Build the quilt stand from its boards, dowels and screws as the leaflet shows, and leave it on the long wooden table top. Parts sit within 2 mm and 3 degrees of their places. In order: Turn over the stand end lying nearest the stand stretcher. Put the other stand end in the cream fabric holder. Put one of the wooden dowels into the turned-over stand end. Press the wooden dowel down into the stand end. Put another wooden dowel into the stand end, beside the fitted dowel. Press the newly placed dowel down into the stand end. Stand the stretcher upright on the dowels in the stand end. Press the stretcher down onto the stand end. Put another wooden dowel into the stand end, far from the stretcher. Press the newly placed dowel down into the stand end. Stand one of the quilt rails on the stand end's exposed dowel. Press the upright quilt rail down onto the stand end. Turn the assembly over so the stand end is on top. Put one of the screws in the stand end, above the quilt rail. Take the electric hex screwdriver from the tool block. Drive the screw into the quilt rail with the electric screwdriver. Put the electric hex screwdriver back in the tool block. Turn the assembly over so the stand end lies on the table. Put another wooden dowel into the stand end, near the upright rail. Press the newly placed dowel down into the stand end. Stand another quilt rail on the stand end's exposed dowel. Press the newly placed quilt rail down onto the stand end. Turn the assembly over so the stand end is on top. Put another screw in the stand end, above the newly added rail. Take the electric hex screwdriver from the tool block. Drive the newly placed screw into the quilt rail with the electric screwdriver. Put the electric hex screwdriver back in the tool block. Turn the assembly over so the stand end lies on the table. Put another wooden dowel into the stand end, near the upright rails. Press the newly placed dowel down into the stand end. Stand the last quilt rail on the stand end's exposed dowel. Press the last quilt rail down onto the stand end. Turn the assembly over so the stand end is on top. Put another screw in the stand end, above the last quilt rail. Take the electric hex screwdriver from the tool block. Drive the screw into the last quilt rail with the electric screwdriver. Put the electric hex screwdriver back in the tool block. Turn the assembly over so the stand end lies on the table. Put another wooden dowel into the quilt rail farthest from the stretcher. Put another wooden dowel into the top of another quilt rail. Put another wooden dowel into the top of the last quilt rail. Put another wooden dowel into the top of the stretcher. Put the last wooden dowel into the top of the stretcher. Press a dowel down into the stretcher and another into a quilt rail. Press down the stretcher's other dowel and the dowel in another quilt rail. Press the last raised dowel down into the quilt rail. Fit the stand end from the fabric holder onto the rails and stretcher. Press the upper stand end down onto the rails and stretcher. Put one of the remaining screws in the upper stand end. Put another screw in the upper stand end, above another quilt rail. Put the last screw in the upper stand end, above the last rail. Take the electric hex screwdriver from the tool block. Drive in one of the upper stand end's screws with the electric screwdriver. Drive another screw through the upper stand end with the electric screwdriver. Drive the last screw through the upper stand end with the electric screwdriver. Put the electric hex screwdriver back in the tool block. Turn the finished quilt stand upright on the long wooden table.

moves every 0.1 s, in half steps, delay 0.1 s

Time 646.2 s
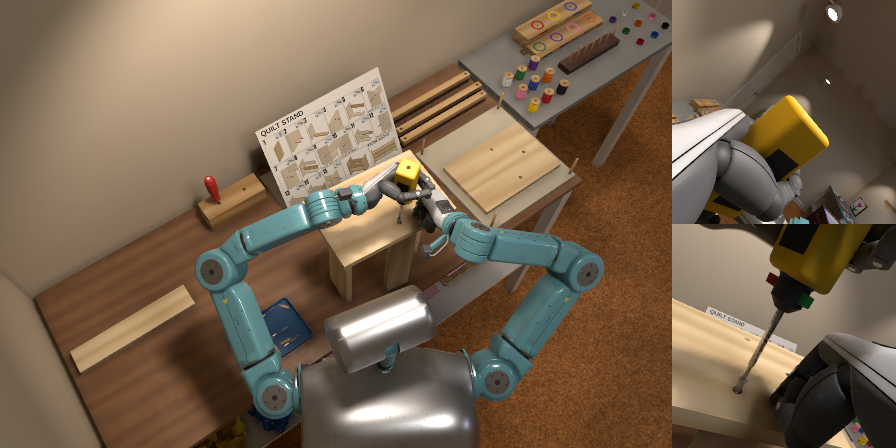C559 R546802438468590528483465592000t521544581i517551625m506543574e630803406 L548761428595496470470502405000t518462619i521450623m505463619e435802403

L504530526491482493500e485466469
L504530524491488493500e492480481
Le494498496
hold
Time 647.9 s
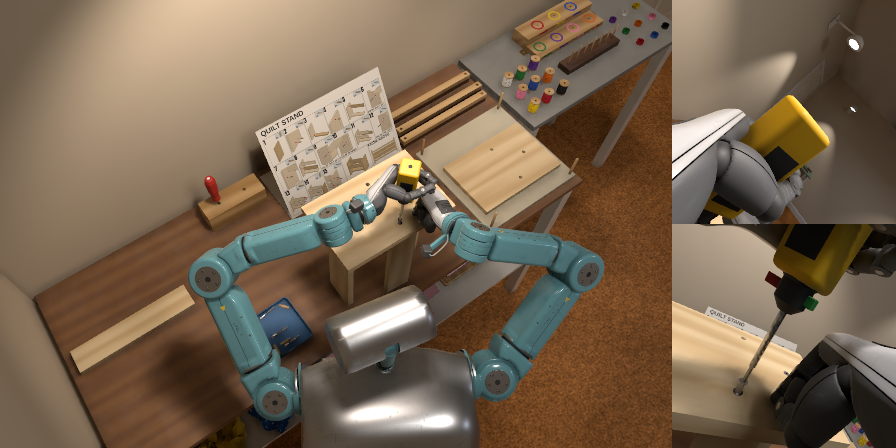C559 R546802438468590529483465592000t521544581i517552626m506543574e631803406 L550762431599495490490501400000t518462619i521451623m505464619e435793396

hold
Ri500499499
Ri500499499
Ri500499499
Ri500499499
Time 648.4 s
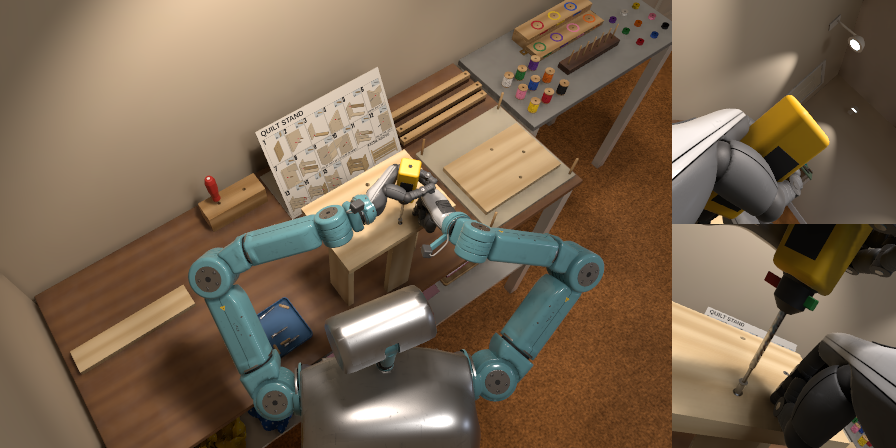C559 R546802438468590529483465592000t521544581i517552626m506543574e631803406 L550762432599495491491501400000t518462619i521451623m505464619e435793396

hold
Ri500498499
L498528520493498493500
Ri500498499 L501528516492506495500
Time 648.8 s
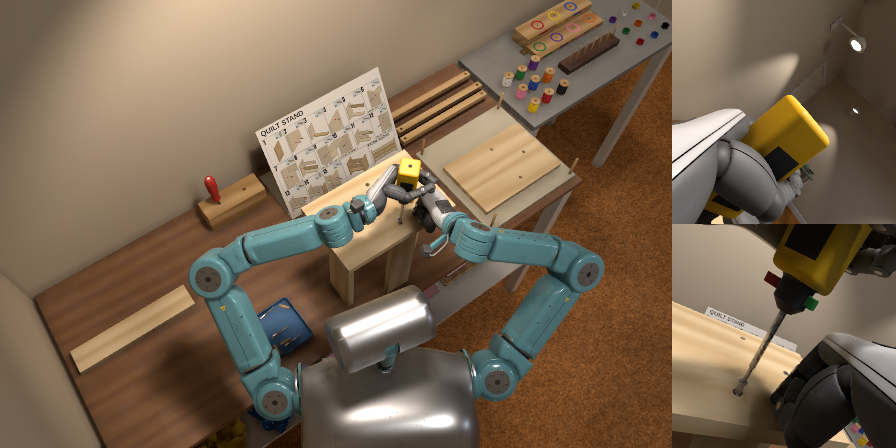C559 R546802438468590529483465592000t521544581i517552626m506543574e631803406 L550762432600495492492501400000t518462619i521451623m505464619e435793396

Ri500498499 L499528514492514495500
Ri500498499 L499530510494518496500
L499528512494516496500e489522511
L498528518492510495500e495518512
